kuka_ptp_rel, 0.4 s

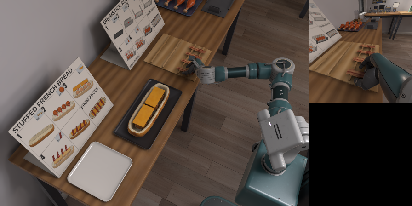R joints 77 83 -87 111 -148 76 -37, 545 -475 32, 64 0 -77, 0 -100 0, 20, tips 15 22 124, 15 71 125, 6 43 74, -10 40 66, -21 39 60. Torso joints 595. Base. Camera 227 545 1212, 25 -52 -82, -88 -47 3

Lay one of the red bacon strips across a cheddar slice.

PTP_REL {A1 -0.45, A2 -0.48, A3 -0.25, A4 -0.67, A5 -0.43, A6 -0.49, A7 0.43}
GRIP(19.4)
SET_thumb({thumb_x 0.0, thumb_y 1.9, thumb_z -0.5})
